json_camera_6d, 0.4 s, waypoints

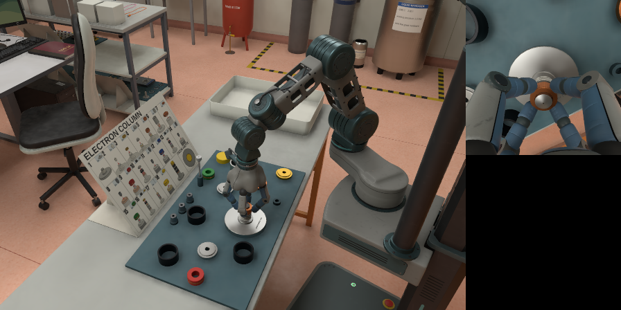R 39 154 1150, 0 81 59, 98 13 -18, 32, tips 0 -25 157, 26 0 157, 0 26 158, -25 0 158. Camera 890, 0 -80 -59
{"arm": {"position": [0.039, 0.154, 1.150], "rotation": [0.222, -0.577, 0.786, 0.975, 0.134, -0.177], "gripper": 0.032, "thumb": [0.000, -0.025, 0.157], "index": [0.026, 0.000, 0.157], "middle": [0.000, 0.026, 0.158], "ring": [-0.025, 0.000, 0.158]}}

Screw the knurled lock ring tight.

{"arm": {"position": [0.038, 0.153, 1.150], "rotation": [0.849, -0.312, 0.427, 0.529, 0.506, -0.681], "gripper": 0.017, "thumb": [0.000, -0.017, 0.153], "index": [0.014, 0.000, 0.152], "middle": [0.000, 0.011, 0.151], "ring": [-0.011, 0.000, 0.151]}}
